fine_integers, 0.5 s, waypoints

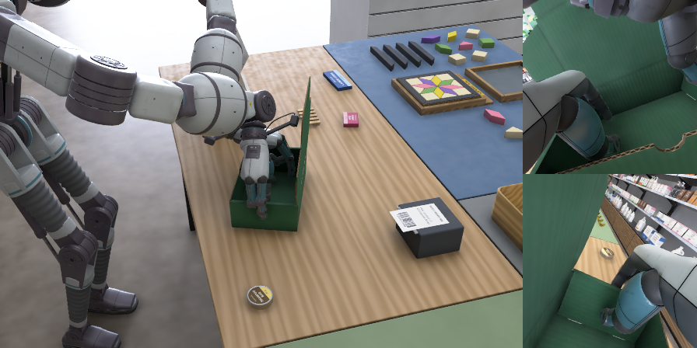R 724 -295 60, 12 -20 -97, -6 -98 19, 11, tips 21 35 153, 23 80 154, 9 54 88. L 739 -107 30, 38 -14 -91, -92 -12 -37, 16, tips 22 -34 152, 22 -88 155, 9 -54 93. Base. Camera 916 -1383 941, -14 80 -58, 99 15 -4
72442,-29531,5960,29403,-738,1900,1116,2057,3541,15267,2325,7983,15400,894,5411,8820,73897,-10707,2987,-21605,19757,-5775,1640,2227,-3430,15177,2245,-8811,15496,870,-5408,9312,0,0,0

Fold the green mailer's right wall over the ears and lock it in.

72710,-30168,5676,28548,-747,1796,0,2152,4154,15188,2328,7645,15306,887,5433,8783,73640,-10763,1209,-21617,19764,-5731,5751,2035,717,15192,2230,-8825,15493,868,-5433,9370,-1,13,4
